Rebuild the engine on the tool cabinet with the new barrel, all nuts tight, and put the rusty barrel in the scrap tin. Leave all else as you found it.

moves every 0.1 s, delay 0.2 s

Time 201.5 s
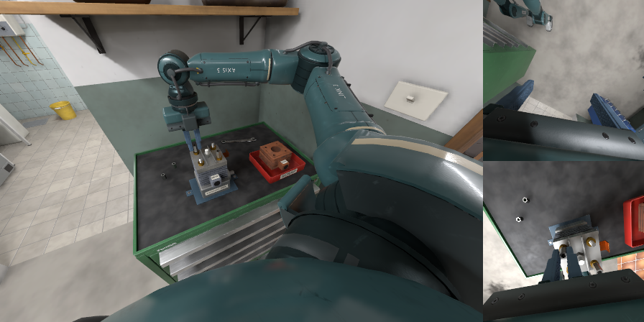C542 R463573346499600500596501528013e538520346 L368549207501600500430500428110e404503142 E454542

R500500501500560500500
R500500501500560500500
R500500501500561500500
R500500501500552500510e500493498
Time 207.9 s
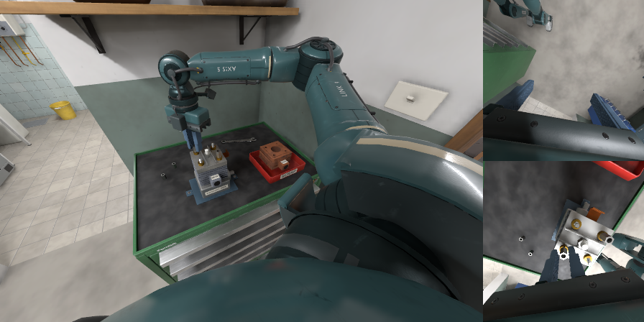C542 R463573346499600500597501474020e538519346 L368549207501600499430500428110e404503142 E454542

R500500500500440500500
R500500500500441500500
R500500500500441500500
R500500500500441500500e500503501
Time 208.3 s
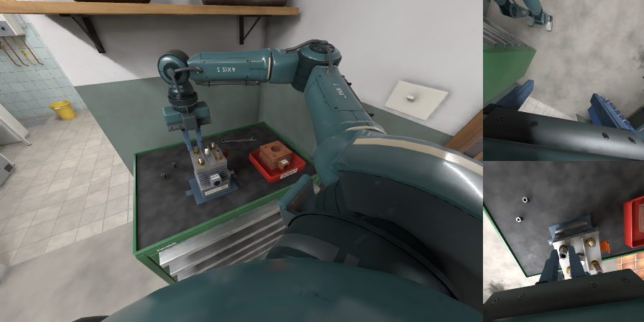C542 R463573346499600500587501549020e538519346 L368549207501600500430500428110e404503142 E454542

R500501500500440500500
R500500500500440500500
R500500500500441500500
R500500500500441500500e500501500
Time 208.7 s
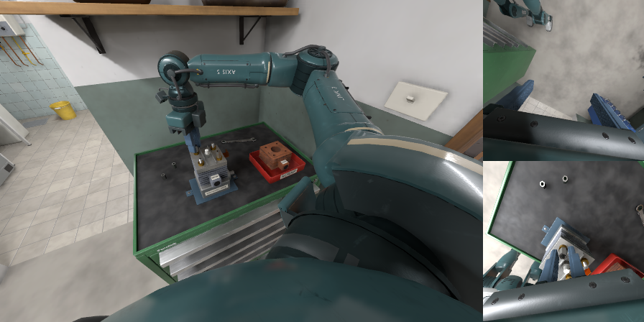C542 R463573346499600500518500598020e538522346 L368549207501600499430500428110e404503142 E454542

R500500500500441500500
R500500499500441500500
R500500500500441500500
R500500500500441500500e500501500
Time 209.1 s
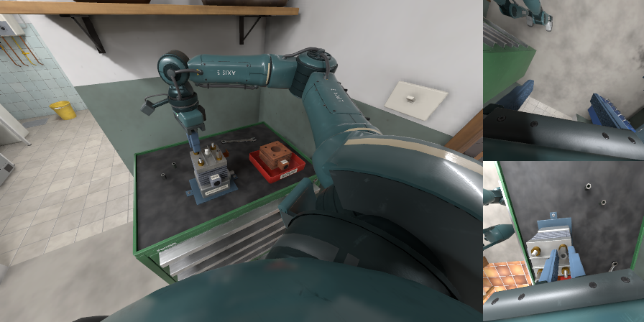C542 R463573346499600501436499577020e538523347 L368549207501600500430500428110e404503142 E454542

R500500500500441500500
R500500500500441500500
R500500500500445500500
R500500500500465500500
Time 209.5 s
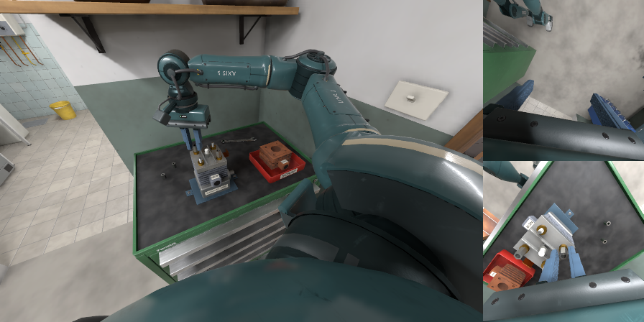C542 R463573346499600501400499500020e538524347 L368549207501600500430500428110e404503142 E454542

R500500500500487500500
hold
hold
R500500500500524500480
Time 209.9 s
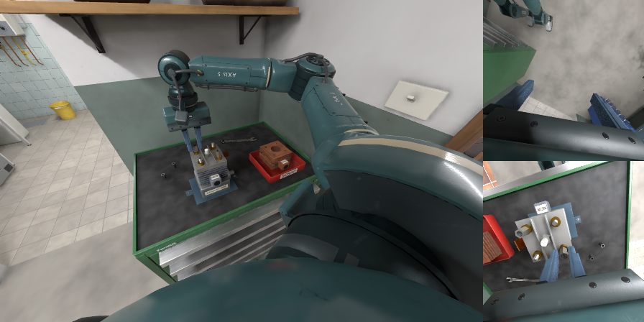C542 R463573346499600501409499458020e538525347 L368548207501600500430500428110e404503142 E454542

R500500500500547500500e499494499
R500500500500555500500
R500500500500556500500
R500500500500557500500
